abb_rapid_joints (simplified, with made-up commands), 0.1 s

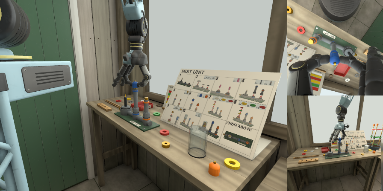R joints 51 28 29 128 -20 31 -85, 502 -201 186, -1 6 -100, 21 98 6, 22, tips 0 -25 157, 30 107 171, 0 20 159, -30 100 175. Torso joints 544. Camera -216 -461 312, 93 28 -23, 28 -96 -1
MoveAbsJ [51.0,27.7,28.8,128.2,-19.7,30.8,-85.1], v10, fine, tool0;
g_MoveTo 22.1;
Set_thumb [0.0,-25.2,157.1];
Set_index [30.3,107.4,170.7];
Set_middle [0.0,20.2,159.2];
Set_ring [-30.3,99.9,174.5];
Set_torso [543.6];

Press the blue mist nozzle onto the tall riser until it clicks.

MoveAbsJ [50.5,28.3,28.3,128.3,-20.3,30.1,-84.7], v40, fine, tool0;
g_MoveTo 7.4;
Set_thumb [0.0,-15.0,152.4];
Set_index [30.3,107.0,170.9];
Set_middle [0.0,2.3,150.1];
Set_ring [-30.3,100.2,174.4];
